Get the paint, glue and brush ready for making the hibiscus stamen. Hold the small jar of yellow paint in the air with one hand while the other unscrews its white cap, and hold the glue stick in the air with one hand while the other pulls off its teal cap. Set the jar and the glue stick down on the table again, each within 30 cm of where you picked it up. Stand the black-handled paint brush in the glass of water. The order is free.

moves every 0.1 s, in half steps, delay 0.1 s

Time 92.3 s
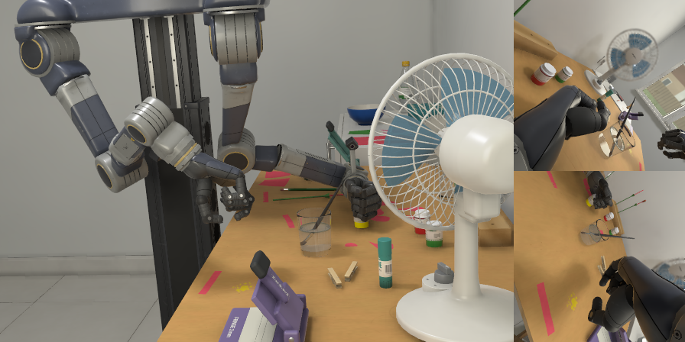C513 R483590533515593466592500540011t517528606i518565608m506544574r490540566l479539559e422573597 L543598584436500423423500564000t535433602i520458564m505460564r490463558l479465569e484575632

Lt501501499l498494480
Lt499500499l497493480
Lr500500501l497493480
Lt499500500l498494481
Ll498494480
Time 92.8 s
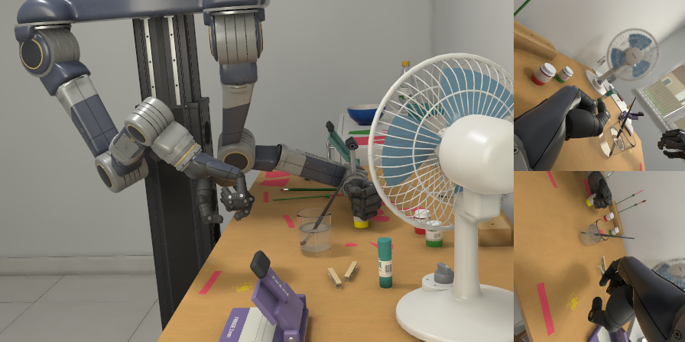C513 R483590533515593466592500540011t517528606i518565608m506544574r490540566l479539559e422573597 L543598584436501423423500564000t535435601i520458564m506460564r490463558l479466568e484575632

hold
R500494502e504492503 L498494502r500499500l498494479e502494500
R498484502e504482503 L498484502e502482500
R498470502e500470500 L498470502l498494479e502472500
R498460502e500462498 L498460502l497493480e500464498
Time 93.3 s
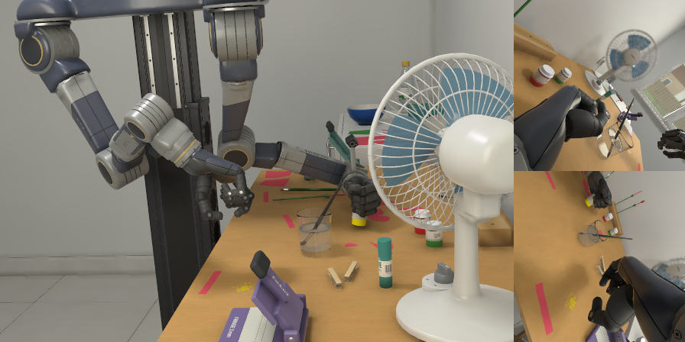C513 R483587533515593466592500540011t517528606i518565608m506544574r490540566l479539559e422571598 L543595584436500423423500564000t535435602i520458564m506460564r490462558l480469565e484573632

R500452502e502458498 L498452502e498460500
R500448502e505456497 L500448500r499500501l497492480e498458500
R498454502e502456498 L500452500l497491480e500458500
R498456500e500456498 L498454502e500458500
R498456502e500458498 L498456502e500458500
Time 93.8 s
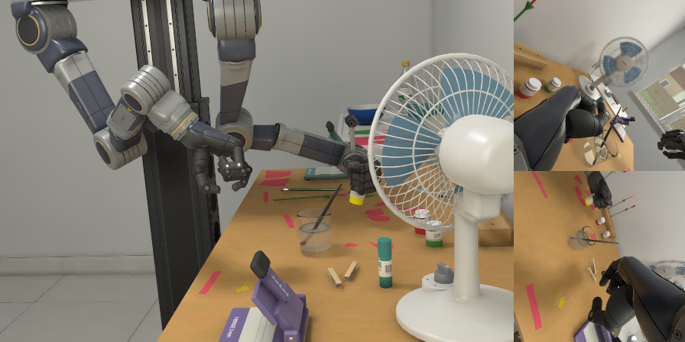C513 R483574533515593466592500540011t517528606i518565608m506544574r490540566l479539559e423558597 L543581584436500423423500564000t535435602i520458564m506460564r490462559l481471564e483560632

R498460502e500458500 L498460502l497490481e502458500
R498460502e500458500 L498460502e502458500
R500458502e500458498 L498458502e500458500
R500456502e502458498 L498456500e500458500
R498458502e502458500 L498456500e500458500
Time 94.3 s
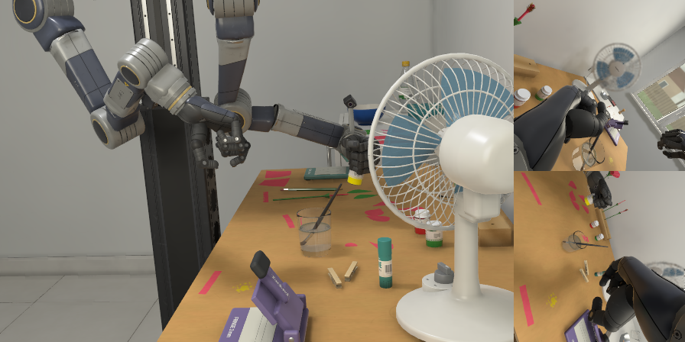C513 R484563533515593466592500540011t517528606i518565608m506544574r490540566l479539559e423548597 L543571584436500423423500564000t535435602i520458564m506460564r490462559l481471564e483551632

R498458502e500458500 L498458502r500500499l497490482e500458500
R498460502e500458500 L500460502e502458500
R498458502e500458498 L500458502e502458500
R498456502e500458498 L498456502e500458500
R498458500e500458498 L498456502e500458500
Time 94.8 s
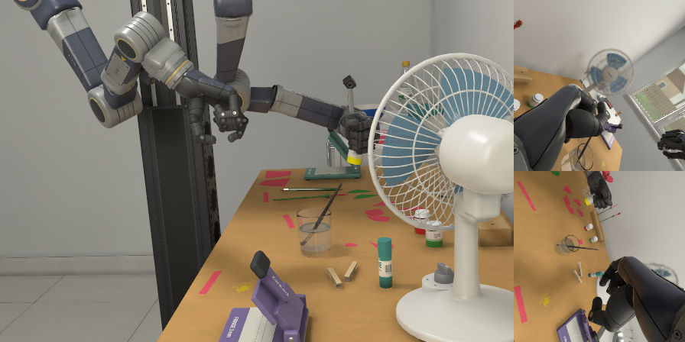C513 R483552533515593466592500540011t517528606i518565608m506544574r490540566l479539559e423537597 L543560584436500423423500564000t535435602i520458564m506460564r490462558l481471564e484540632

R498458500e500458500 L498458502e500458500
R498464502e500460502 L498464502e502458500
R498472502e497464504 L498472502r501501500l497490483e504462501
R500486502e498478502 L498484502e504476501
hold
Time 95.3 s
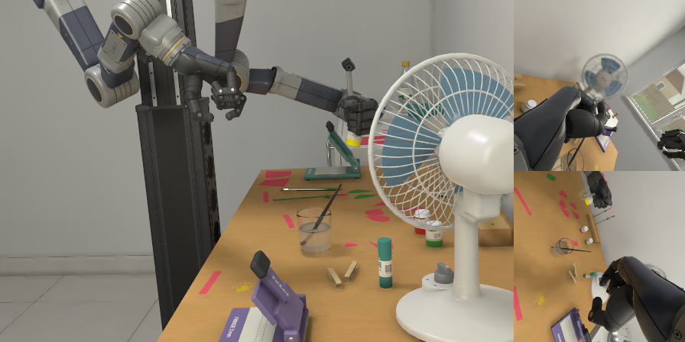C513 R483543533515593466592500540011t517528606i518565608m506544574r490540566l479539559e422526598 L543550584436500423423500564000t535435602i520458564m506460564r490462559l481471564e484529632

R498498502
Lr499500500
hold
hold
hold
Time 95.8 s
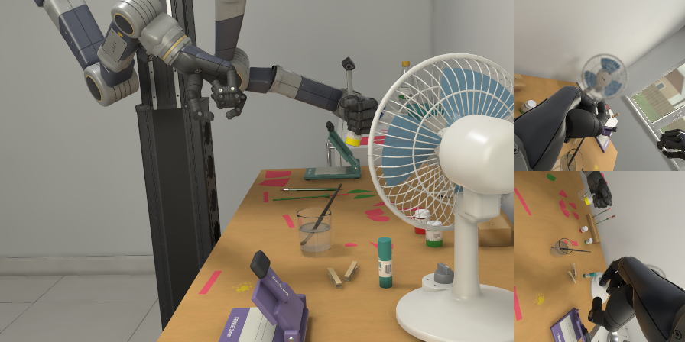C513 R483543533515593466592500540011t517528606i518565608m506544574r490540566l479539559e422525598 L543550584436500423423500564000t535435602i520458564m506460564r490463559l482470564e484528632

Ll496490483
Ri500501500 Lr500499500l496490484
Rt501497506i499505507
Rt500486515i497518515
Rt499472518i497531516
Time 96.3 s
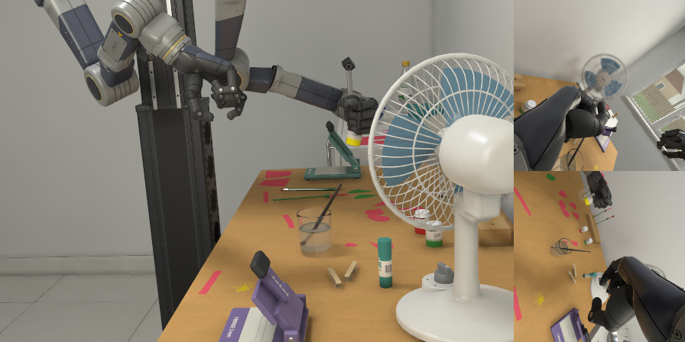C513 R483542533515593466592500540015t518527609i517569613m506544574r490540566l479539559e422525598 L543550584436500423423500564000t535435602i520458564m506460564r490462559l481470564e484528632

Rt500468511i499530508
Rt499474503i501518501 Ll497491483
Rt498487499i501509498
Rt498493499 Lr500501500
hold
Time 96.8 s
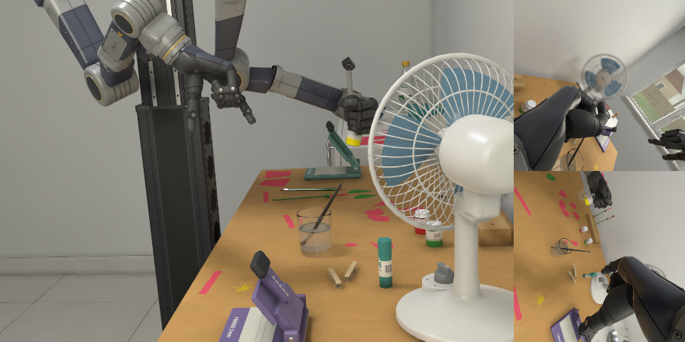C513 R483542533515593466592500540071t515489623i515605624m506544574r490540566l479539559e422525598 L543550584436500423423500564000t535435602i520458564m506460564r490462559l481470564e484528632

hold
R490504496507504495500t500506501i500489501 L485498491498504498500
R483508491513510492500t500514502i500482502 L469500479497508495500
R474512485520516489500t500514501i500484501 L457500468497512495500e482498499
R470514483523520486500t500511500i500486500 L449500465495514495500e481494507
R470516483525520484500t500505500i500488500 L442502462495516495500e480498499
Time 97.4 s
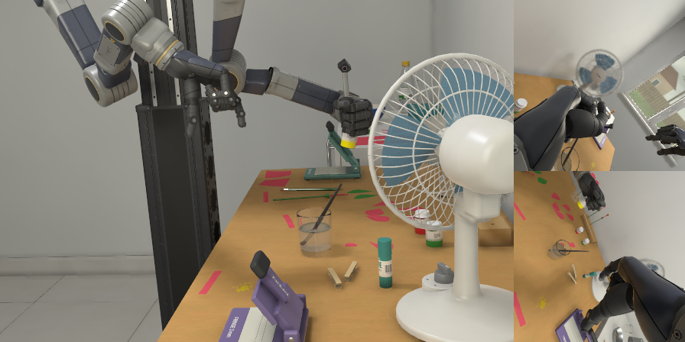C513 R481544531518595473594492533054t515498624i515589625m506544574r490540566l479539559e421526597 L537550580432500426426503568000t535435602i520458564m506460564r490463559l481470564e481528630

R470518483525520484500i500495500 L440502459495518495500e479500490
R470518483525520486500t500502498i500496500 L440500457495518495500e481500493
R470518483525520486500t500508499i500498500 L438500457493518495500
R470516483525520484500t500511500 L438502459493518493500l498491483
R468516483525520484500t500504500i500495500 L438502459495518493500
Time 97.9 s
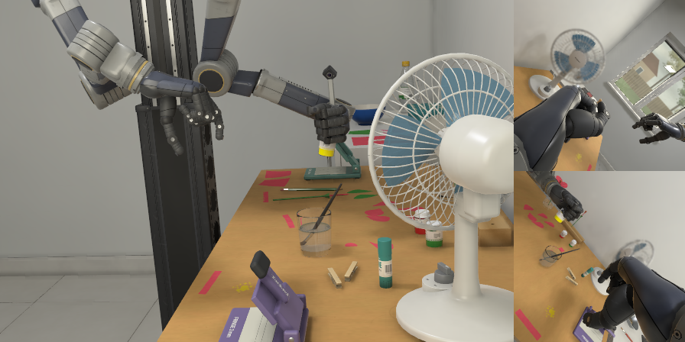C513 R473549526528596491596473511040t515507624i515578625m506544574r490540566l479539559e419526596 L521551569421499438439510578000t535435602i520458564m506460564r490463559l481470564e475527629

R468518483525520486500t501518498i502480496m500500498r500500498l500501498 L438502459495518495500
R470518485525520486500t500503500i500501500m500500501r499500500l500501500 L438500459495518495500
R470518485525520484500m500500501 L440500459495516493500l497492482
R470518485523522484500r500500501 L440502459495516493500
R470518485523522486500t499498500 L438502459495518495500r500500499
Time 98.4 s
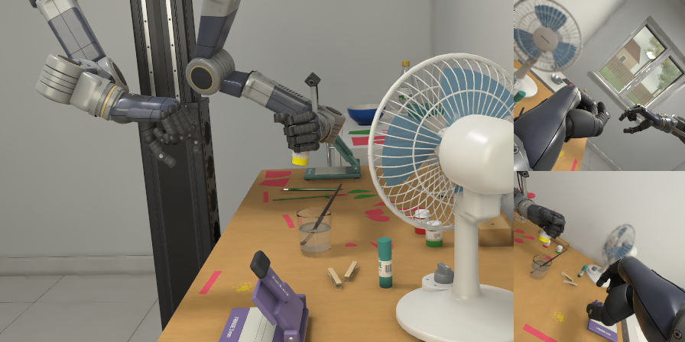C513 R465555522544589508589458481028t516517624i515576625m506544574r490540566l478540559e417527594 L502552556411502454455518587000t535435602i520458564m506460564r490463559l481470564e473526630

R468518483525520486500 L438502457495520495500
R468518483525520486500e502494486 L438504457495520495500
R470518485525520486500 L438504459495520495500l497492483
R472520487525520486500 L440504459496522497500
R470520485525520484500 L440504459496522497500r499499500
